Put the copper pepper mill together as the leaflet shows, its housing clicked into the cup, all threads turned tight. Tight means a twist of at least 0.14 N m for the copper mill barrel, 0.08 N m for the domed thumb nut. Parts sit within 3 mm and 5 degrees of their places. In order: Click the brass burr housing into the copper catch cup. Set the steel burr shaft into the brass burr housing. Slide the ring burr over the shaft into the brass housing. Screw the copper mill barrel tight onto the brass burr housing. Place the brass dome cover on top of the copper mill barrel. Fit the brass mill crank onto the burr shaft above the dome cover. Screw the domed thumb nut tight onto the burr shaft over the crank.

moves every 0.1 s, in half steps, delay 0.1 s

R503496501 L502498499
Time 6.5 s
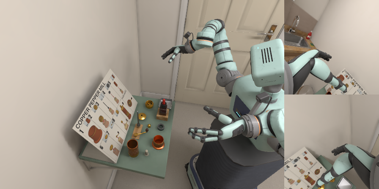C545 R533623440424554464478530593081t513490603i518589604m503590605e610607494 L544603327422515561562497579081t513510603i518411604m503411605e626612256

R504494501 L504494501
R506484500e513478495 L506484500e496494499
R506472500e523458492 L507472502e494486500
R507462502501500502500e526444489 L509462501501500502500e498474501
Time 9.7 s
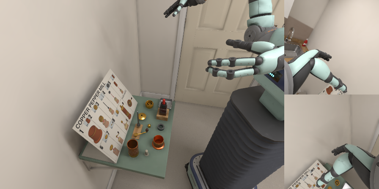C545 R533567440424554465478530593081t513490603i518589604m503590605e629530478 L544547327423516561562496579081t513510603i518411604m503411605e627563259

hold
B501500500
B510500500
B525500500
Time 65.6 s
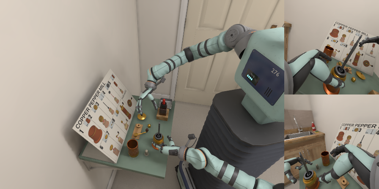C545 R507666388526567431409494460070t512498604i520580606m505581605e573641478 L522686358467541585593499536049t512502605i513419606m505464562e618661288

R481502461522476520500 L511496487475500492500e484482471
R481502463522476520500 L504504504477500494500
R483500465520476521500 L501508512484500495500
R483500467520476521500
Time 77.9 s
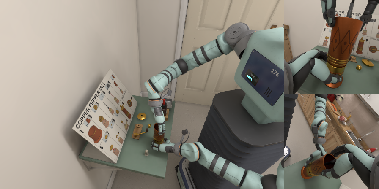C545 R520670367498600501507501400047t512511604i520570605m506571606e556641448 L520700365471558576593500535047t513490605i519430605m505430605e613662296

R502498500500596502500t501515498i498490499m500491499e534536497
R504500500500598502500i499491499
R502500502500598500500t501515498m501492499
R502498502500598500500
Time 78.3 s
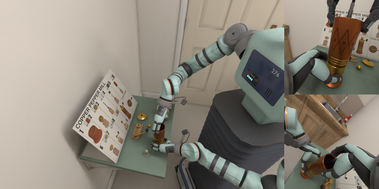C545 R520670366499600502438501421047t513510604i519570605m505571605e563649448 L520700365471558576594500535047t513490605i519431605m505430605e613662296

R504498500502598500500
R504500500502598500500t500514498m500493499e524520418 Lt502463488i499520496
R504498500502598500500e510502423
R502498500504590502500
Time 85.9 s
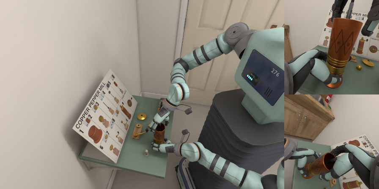C545 R520671366500600501418501442061t513502605i520576605m505576605e556640451 L520700365471558576593500536047t512490604i520430605m504430605e613662296

R502496500498400498500
R500494500498400500500
R500494500498400500500e476476478
R500496500498398498500
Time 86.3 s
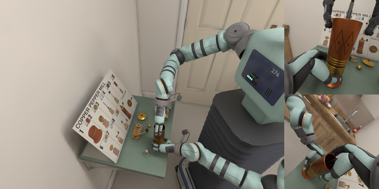C545 R521671367500600501480501402062t513502605i520577605m505577605e551630456 L520700365471558576593500536047t512490604i520430605m504430605e613662296

R502496498500398498500
R502494498500400500500
R504496500500400500500
R504496500500400500500
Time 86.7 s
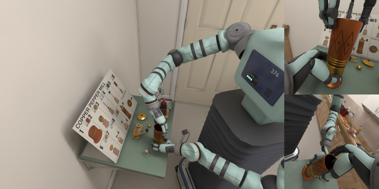C545 R520670366500600501553501416062t513502605i520577605m505577605e545626445 L520700365471558576593500536047t512490604i520430605m504430605e613663296

R502496500500400500500
R502496500500402500500
R504498500502408502500
R504496500502442502500
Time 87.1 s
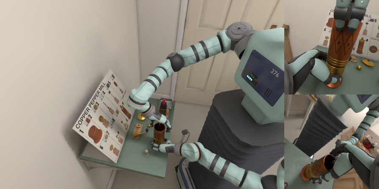C545 R520670366501600499597499475062t513502605i520577605m505577605e542619425 L520700365471558576593500536047t512490604i520430605m504430605e613663296

hold
hold
hold
hold
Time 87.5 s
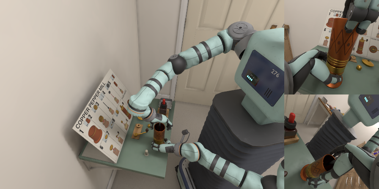C545 R520670366500600500600500501062t513502605i520577605m505577605e542617418 L520700365471558576593500536047t512490604i520430605m504430605e613663296

hold
R500498500t500504500i500495500m500495500
hold
R500498500i500495500m500495500
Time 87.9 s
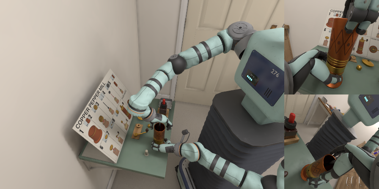C545 R520670366500600500600500500061t513502605i520576605m505576605e542617418 L520700365471558576593500536047t512490604i520430605m504430605e613663296

R500498500t499504500i500495500m500495500
Rt499504500i500495500m500495500 Lt505463488i498520496m501519495
Ri500495500m500495500
Rt500499500i499500500m500501500
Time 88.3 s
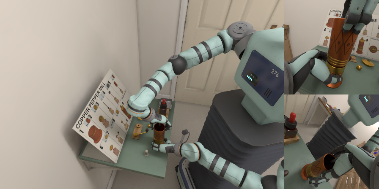C545 R520670366500600500600500500051t513507605i520570605m505570605e542616417 L520700365471558576593500536047t512489604i520430605m505430605e613663296

R502496502500506500500t500504500i499498500m500498500
R502498502500540500500t501509500i499496500m500496499
R502498502500578500500t501513499i500493500m500493499
R502498506500596500500
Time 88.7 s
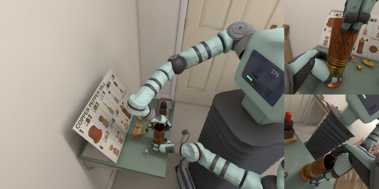C545 R520670366500600501599500487049t512508605i520570605m505570606e542618420 L520700365471558576593500536047t513490604i520430605m506430605e613663296

R500498506500600500500t501512499i499492500m500493499
R500498504498600500500
R502498502498600502500
R502498502500600500500i499493499
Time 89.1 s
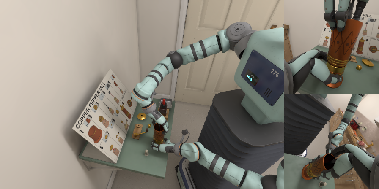C545 R520670366500600501565501424048t512509605i520569606m505569605e544624440 L520700365471558576593500536047t513490604i520430605m506430605e613663296

R502498504498600500500e525520566
R502498504498600502500
R504498502500600500500e521516536
R504498500500600500500
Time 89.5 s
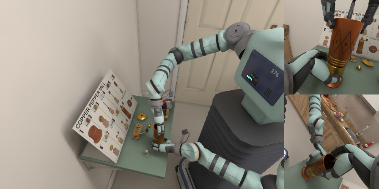C545 R520671367500600501496501400048t512509605i520569605m505569605e549628455 L520700365471558576593500536047t513490604i520431605m506430605e613662296

R504498500500598502500
R504498500500600502500e518542475
R504498500500600502500
R504498500500600502500
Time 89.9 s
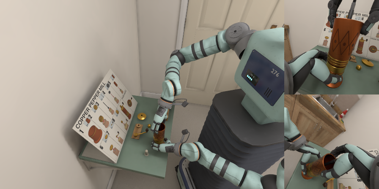C545 R520671367501600501436501423048t512509605i520569605m505569605e553634455 L520700366471558576593500536047t513490604i520431605m506430605e613663296

R504498498500600500500
R504498498500600502500
R504498500502594502500
R504496500502558502500
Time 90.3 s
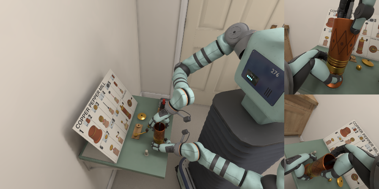C545 R520671366501600499401501487048t513509605i520569605m505569605e558645439 L520700365471558576593500536047t513490604i520431605m506431605e613663296

R504498500502520502500
hold
hold
Rt500509499i500494499m500495499
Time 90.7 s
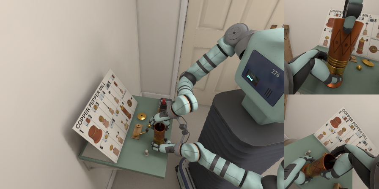C545 R520671366500600499403500523048t513509605i520569605m505569605e563650430 L520700365471558576593500536047t513490604i520431605m506431605e613663296

Rt500503500i500498500m500498500
Rt500499500i500501500m500501500
R504496500500494500500t500499500i500502500m500502500
R502496500500460500500t500498500i500502500m500502500
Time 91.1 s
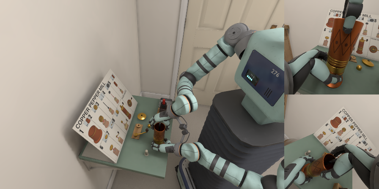C545 R520671366500600500403500523049t513508605i520570605m505570605e563650430 L520700365471558576593500536047t513490604i520431605m506431605e613663296

R502498502500422500500t500497500i500502500m500502500
R502498504500404498500t500494500i500506500m500505500
R502496504500400498500t500496500m500505500
R502494502498398500500
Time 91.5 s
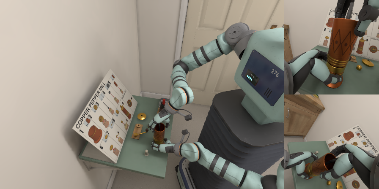C545 R520671366501600501406501466058t513504605i520575605m505574605e555641444 L520700365471558576593500536047t513490604i520431605m506431605e613663296

R502494500498400500500i500501500 L502496500
R502494500498400498500
R500496500498400498500
R500494500498400498500e482468495
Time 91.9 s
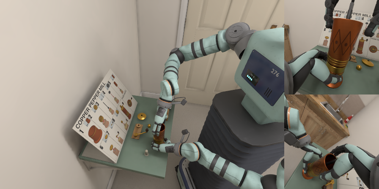C545 R521671366501600501447501415062t513502605i520577605m505577605e551630457 L520700365471558576593500536047t513490604i520431605m506431605e613663296

R500494498498402500500
R500494498498402500500
R502496498500400500500
R504496498500400500500
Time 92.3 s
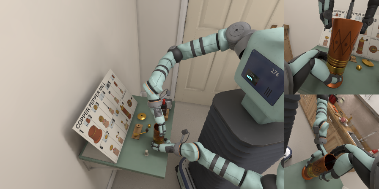C545 R520671367500600501528501404062t513502605i520577605m505577605e547625453 L520700365471558576593500536047t513490604i520431605m506431605e613662296

R504496498500400498500
R504496500500402500500
R504496500500402500500
R504496500502402502500
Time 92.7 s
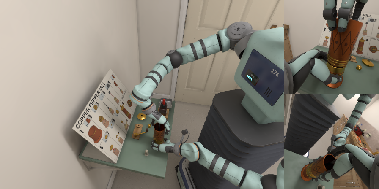C545 R520671366500600500586500449062t513502605i520577605m505577605e542621436 L520700365471558576593500536047t513490604i520431605m506431605e613662296

R504496500502408502500
R502496500502442502500
hold
hold
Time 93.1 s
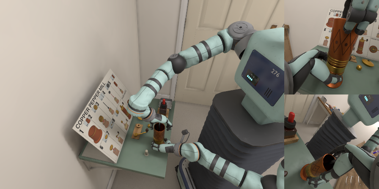C545 R520671366500600500600500499062t513502605i520577605m505577605e542616418 L520700365471558576593500536047t513490604i520431605m506431605e613662296

hold
R502498502500500500500
hold
Rt500504500i500494500m500495500
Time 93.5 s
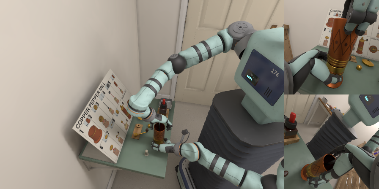C545 R520671366500600500600500501062t513502605i520577605m505577605e542615417 L520700365471558576593500536047t513490604i520431605m506431605e613662296

R502496502
Rt500504500m500495500
R500496502t500504500i500495500m500495500
Rt500504500i500495500m500495500
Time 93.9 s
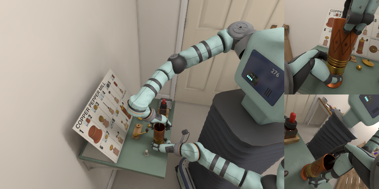C545 R520671366500600500600500501053t513506605i520571605m505572605e542615417 L520700365471558576593500536047t513490604i520431605m506431605e613662296

Rt500504500i500498500m500495500
Rt500501500m500499500
Rt500506500i499497500m500498499
R502496502500522500500t500511499i499494500m500496499
R502496502500562500500t500513499i499493500m500494499 Li499519497m498519495
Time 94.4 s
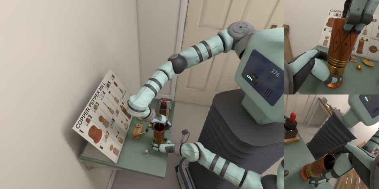C545 R520671366500600500600500498049t513508605i520570605m505570605e542615417 L520700365471558576593500536047t513490604i520431605m506431605e613662296

R502498504500590500500t501513499i499492500m500493499
R502498504498598500500i499492499
R502496504498598500500m500493499
R502496504498600500500t502512499
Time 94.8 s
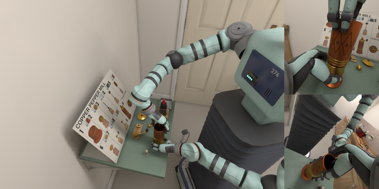C545 R520671366500600501578501438048t512509605i520569605m505569605e542620434 L520700365471558576593500536047t513490604i520431605m504431605e613662296

R502498502500600500500
R502498502500600500500
R502498502498598500500
R504498504498598500500e518510547
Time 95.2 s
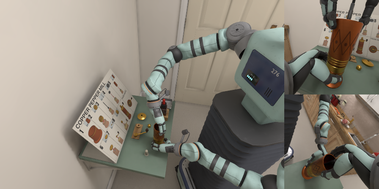C545 R520671366500600501515501401048t512509605i520569605m505569605e546624452 L520700365471558576593500536047t513490604i520431605m504431605e613662296

R504498502500598500500
R504498502500600502500
R504498500500600502500e517538487
R504498500500600502500
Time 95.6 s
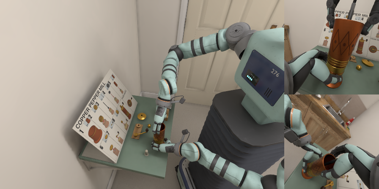C545 R520671367501600501452501412048t512509605i520569605m505569605e549626458 L520700365471558576593500535047t513490604i520431605m504431605e613663296

R504498500500600502500
R504498500500600500500
R504498500500600500500
R504498500502600502500
